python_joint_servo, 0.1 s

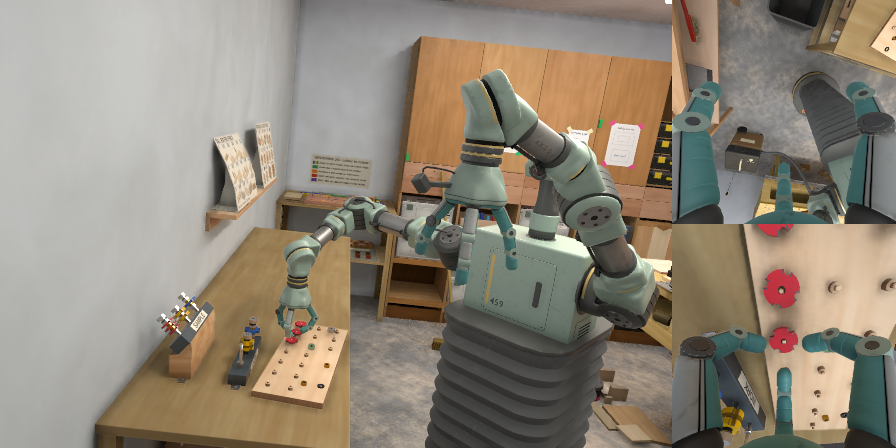R joints 47 96 -69 107 -116 81 75, 300 -561 50, 0 0 -100, -7 100 0, 43, tips 0 -30 132, 26 15 133, -25 15 132. L joints 132 0 -127 26 -104 151 -131, 562 113 503, 0 0 -100, 0 -100 0, 142, tips 0 82 147, 71 -41 147, -71 -41 147. Torso joints 411. Base. Camera 1254 514 711, -69 -69 -22, -72 69 10
right.servo_j([0.828, 1.682, -1.203, 1.871, -2.016, 1.412, 1.306])
right.gripper.move(0.043)
right.move_thumb(0.000, -0.030, 0.132)
right.move_index(0.026, 0.015, 0.133)
right.move_middle(-0.025, 0.015, 0.132)
left.servo_j([2.304, -0.002, -2.213, 0.447, -1.809, 2.642, -2.278])
left.gripper.move(0.142)
left.move_thumb(0.000, 0.082, 0.147)
left.move_index(0.071, -0.041, 0.147)
left.move_middle(-0.071, -0.041, 0.147)
torso.move(0.411)
base.move(0.000, 0.000, 0.000)

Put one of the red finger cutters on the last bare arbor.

right.servo_j([0.821, 1.674, -1.215, 1.860, -2.015, 1.392, 1.313])
left.servo_j([2.304, -0.003, -2.214, 0.446, -1.809, 2.643, -2.279])
